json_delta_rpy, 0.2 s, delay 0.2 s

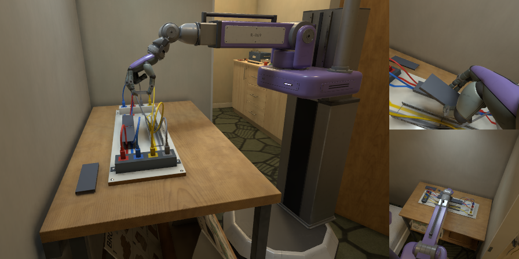R 699 -25 159, 8 27 -96, 95 -31 -1, 38, tips 15 16 122, 24 69 123, 7 69 123, -8 29 64, -17 31 57. Base. Camera 897 877 349, -39 -85 -35, -91 41 0

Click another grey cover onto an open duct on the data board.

{"arm": {"position": {"x": -8.3, "y": 7.9, "z": -29.6}, "rotation": {"roll": 0.1, "pitch": -0.3, "yaw": 1.0}, "grip": 0.25}}
